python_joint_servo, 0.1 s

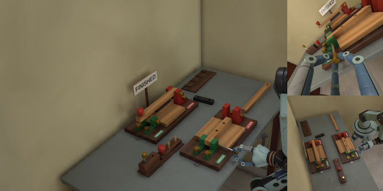R joints -64 38 137 -82 85 -21, 289 153 68, 79 -56 -24, -41 -19 -89, 15, tips 0 -15 146, 13 8 146, -14 8 146. Torso joints 181. Base. Camera 517 1391 1150, 11 -85 -52, -99 -7 -9
arm.servo_j([-1.115, 0.667, 2.395, -1.423, 1.491, -0.369])
arm.gripper.move(0.015)
arm.move_thumb(0.000, -0.015, 0.146)
arm.move_index(0.013, 0.008, 0.146)
arm.move_middle(-0.014, 0.008, 0.146)
torso.move(0.181)
base.move(0.000, 0.000, 0.000)

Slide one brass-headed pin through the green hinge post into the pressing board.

arm.servo_j([-1.094, 0.664, 2.400, -1.444, 1.490, -0.368])
arm.gripper.move(0.016)
arm.move_thumb(0.000, 0.009, 0.131)
arm.move_index(-0.017, -0.010, 0.122)
arm.move_middle(0.017, -0.010, 0.121)
